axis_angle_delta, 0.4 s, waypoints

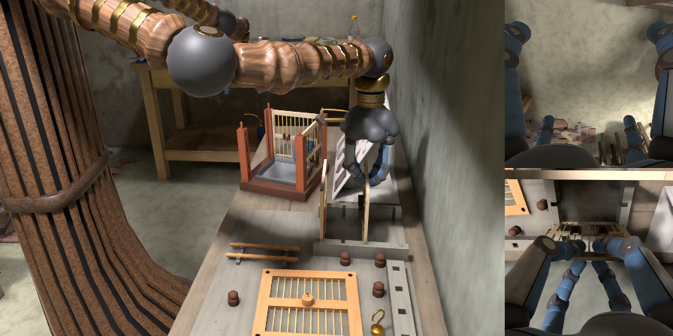R 759 -183 181, 0 0 -100, 79 62 0, 20, tips 0 -20 179, 21 0 179, 0 20 180, -20 0 179. L 366 939 105, 0 0 -100, 67 -74 0, 195, tips 0 110 179, 110 0 179, 0 -110 179, -110 0 179. Camera 584 -1123 673, -9 89 -44, 100 7 -7

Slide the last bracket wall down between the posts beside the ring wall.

right position: -0.1 0.0 0.0; gripper: 0.0; thumb: 0.0 0.7 -0.3; index: -1.1 0.1 -0.4; middle: 0.0 -1.2 -0.5; ring: 1.1 -0.1 -0.4
left position: 0.0 0.0 0.1; rotation: -0.49 0.63 -0.60 0.5
